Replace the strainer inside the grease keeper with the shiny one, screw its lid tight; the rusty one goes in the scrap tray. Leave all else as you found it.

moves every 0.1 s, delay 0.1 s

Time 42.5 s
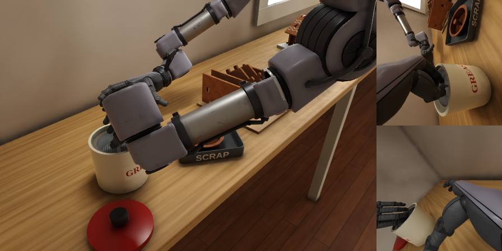C534 R462603422495528404400500506096t515462607i529632605m505634606r481633602l455625581e543533480 L461599381441578522468503405012t515467624i522440626m505441625r489447622l470445610e553536353

hold
Ri500497502m500497502r500498502l500499502 Lt502491498i499506498m500502499
Rt500503502i499494505m500494505r501495505l501497505 Lt501497500i500502500m500501500
Lt500501500i500499500m500499500
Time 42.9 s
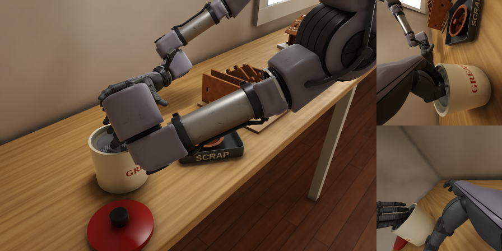C534 R462603422495528404400500506096t515462607i529632605m505633606r481633602l455625581e543533480 L461600381441578522468503405012t515467624i522440626m505441625r489447622l470445610e553536353

Rt500504503i500496504m500496504r501495504l501497504 Lr500499500l500499500
Rt499504503i500499501m500499501l501497504 L500498501m500499500r500498500l500498500
Rt499501501m500499501r500499501l500499501 L500487501t500501500i500499500m500499500r500498500
Rt500502501i500498501m500499500r500499501l500499501 L500477499500498499500t500503500i500497500m500497500r500496500l499496500
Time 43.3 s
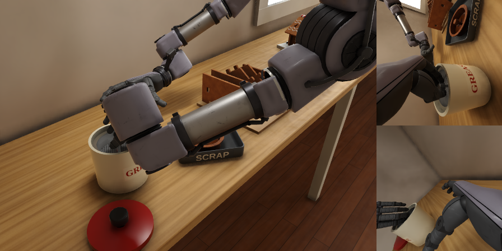C534 R462603422495528404400500506096t516466609i528626610m505627611r482627607l456621587e543533480 L461600381441578522469503405015t514469625i522439626m505440625r489447622l470445610e553536353

Rt500505503i500496502m500497501 L500475493501492496500t500506500i501493500m500493500r499492500l499495500
Rt500501500i500500501m500499500 L501479486503485493500t501500500i500499500m500499500r499494500l499495500
Rt500499499 L502486480504479489500t500501500i500498500m500498500r499492500l498492500
R500500498m500501500 L503492476505474486500t500504500i500497499m500496500r499491500l498491500
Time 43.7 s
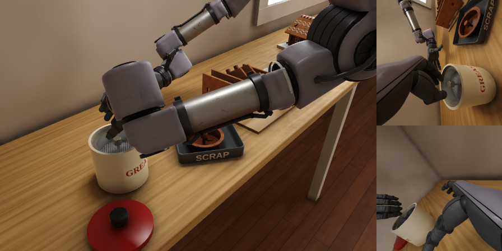C534 R462603422495528404400500506096t515470612i528624612m505625612r482626608l457619590e543533481 L462590378444581517480507402023t515473625i522434626m505435625r488439621l469439610e557536352

R499500491 L502497475505472486500t500508500i501492499m500491500r499490500l498490500
R499500482 L502501475505473486500t500510500i501490500m500489500r499490500l498491500
R498500471 L501503473505472485500t500509500i501491500m500491500r499491500l498491500
R498500464 L502505473505472485500
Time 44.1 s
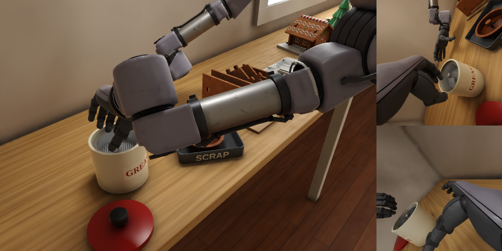C534 R462603419495528404400500505096t515468610i528626611m505626612r482626608l457619590e543534478 L463588368455589505515513402033t515478625i523429625m505429625r487429621l467429610e563535345

R498500463 L502507473505472486500
R498500467 L501510474504472486500m500499500
R498500475 L501513475504473486500
R498500481 L501516475505473486500
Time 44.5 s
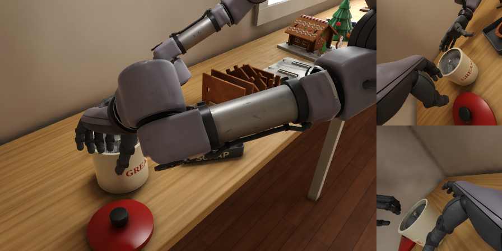C534 R461603403495527404400500506096t515468610i528626611m505626612r482626608l457619590e543535466 L465592355478598497560511421048t515485625i523422625m505422625r486422621l465422610e565533339

R499500490 L501520477504477488500
R500500497 L501523481503481490500
L501523488502487494500
L501520494501493497500
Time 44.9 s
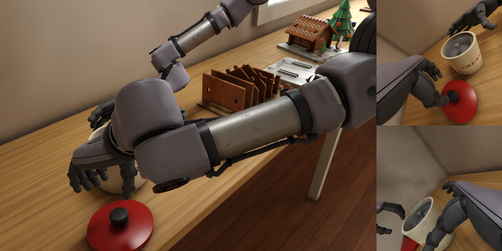C534 R461603398495528404400500506096t515468610i528626611m505626612r482626608l457619590e542535462 L466600345497600499585502447048t515485625i523422625m505422625r486422621l465422610e563533334

L500512498
hold
hold
hold
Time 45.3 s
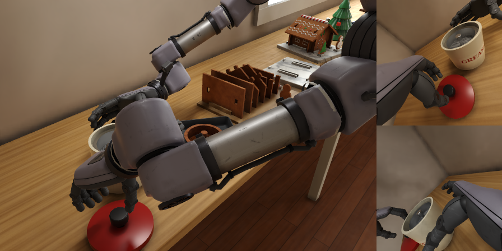C534 R461603398495528404400500506096t515468610i528626611m505626612r482626608l457619590e542535462 L466606344500600500588500452048t515485625i523422625m505422625r486422621l465422610e561533335

L501508501t500499500r500501500
L501516500i500501500m500501500l500501500
L500520501
L500519500t500498500m500502500r500501500l500500499
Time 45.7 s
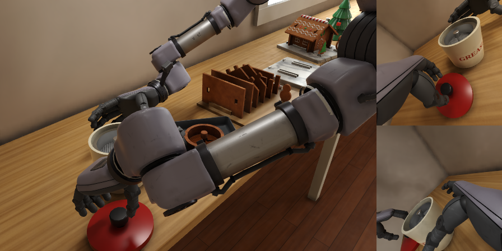C534 R461603398495528404400500506096t515468610i528626611m505626612r482626608l457619590e542535462 L466610344500600500588500452047t515484625i523422625m505422625r486423621l465422610e560533336

L500516500t500494500i500504500m500505500r500505500l501503500
L501512500t500491500i499508500m500508500r501508500l501506500
L500507500t500489500i499510500m500510500r501510500l502509500
Lt500493500i499510500m500505500r500505500l502510500
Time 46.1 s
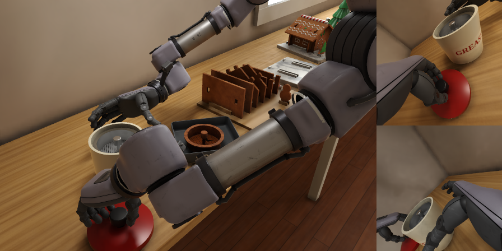C534 R461603398495528404400500506096t515468610i528626611m505626612r482626608l457619590e542535462 L466617344500600500588500452034t515477625i523429625m505429625r487429622l466427610e557534338

Lt500501500i500499500r500505500l501504500
L500501500t501488497i500504499m500502499r500504500l501504500
Lt503476493i499510497m500505498
L500501500t503468488i499516495m500508497
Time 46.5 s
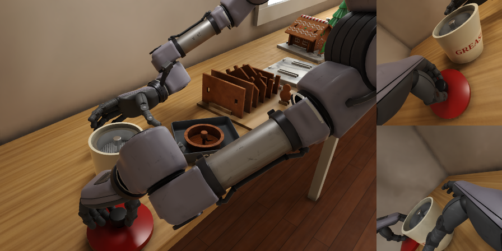C534 R461603398495528404400500506096t515468610i528626611m505626612r482626608l457619590e542535462 L466617344500600500588500452029t515475625i522431625m505431625r488436622l468434610e557534338

Lt503470489m500509497
Li499518494m500511496r500501500l500501500
hold
Li499518495
